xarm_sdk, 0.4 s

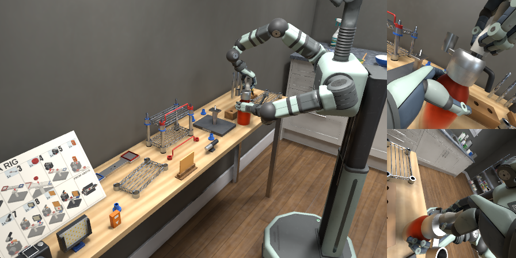R 440 -262 228, 1 -1 -100, -99 -14 -1, 23, tips 13 21 105, 18 57 106, 3 56 105, -10 56 103. L 450 -266 119, 14 -95 -27, -99 -14 -1, 72, tips 14 5 105, 17 -82 106, 3 -77 107, -10 -80 103. Base. Camera 428 1490 914, 16 -86 -49, -98 -18 1
right.set_servo_cartesian([440.0, -262.0, 227.6, -179.6, -0.9, -81.7])
right.set_gripper_position(246)
right.move_thumb(12.7, 20.5, 104.8)
right.move_index(17.8, 56.6, 105.5)
right.move_middle(3.1, 56.3, 105.3)
right.move_ring(-10.4, 55.9, 102.5)
left.set_servo_cartesian([450.3, -266.1, 119.3, -178.7, -74.6, -83.0])
left.set_gripper_position(757)
left.move_thumb(13.5, 4.5, 104.5)
left.move_index(17.3, -82.2, 106.4)
left.move_middle(3.0, -77.4, 106.8)
left.move_ring(-10.2, -79.9, 103.2)
base.move(0.0, 0.0, 0.0)

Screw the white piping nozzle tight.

right.set_servo_cartesian([439.1, -262.7, 226.9, -179.7, -0.9, -86.4])
right.set_gripper_position(75)
right.move_thumb(12.6, 26.2, 103.8)
right.move_index(18.0, 51.3, 104.9)
right.move_middle(3.1, 53.1, 105.5)
right.move_ring(-10.4, 48.1, 102.5)
left.set_servo_cartesian([450.5, -265.9, 118.4, -178.7, -74.6, -83.0])
left.set_gripper_position(599)
left.move_thumb(11.6, -33.5, 104.4)
left.move_index(16.3, -65.2, 109.1)
left.move_middle(3.2, -66.1, 106.1)
left.move_ring(-9.7, -71.6, 103.7)
base.move(0.0, -0.1, 0.0)
